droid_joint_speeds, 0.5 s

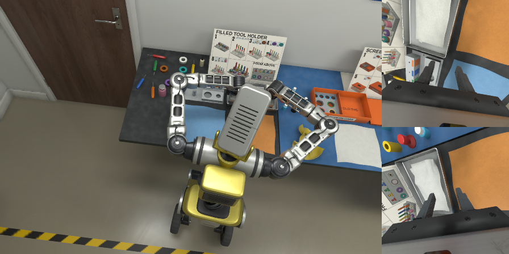R joints 104 42 -96 104 88 -82 -34, 488 -160 123, 27 3 -96, -96 -10 -27, 50. L joints 105 17 -96 95 -91 86 -6, 470 19 124, 27 3 -96, -96 -10 -27, 50. Torso joints 305. Base. Camera -487 112 1387, 49 6 -87, 22 -97 6

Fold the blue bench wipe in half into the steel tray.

[-0.02, -0.39, -0.02, 0.13, 0.13, -0.05, 0.51, 0.54, -0.05, 0.59, -0.01, 0.60, 0.10, 0.02, 0.02, 0.54, -0.001, 0.000, 0.000, 0.000]
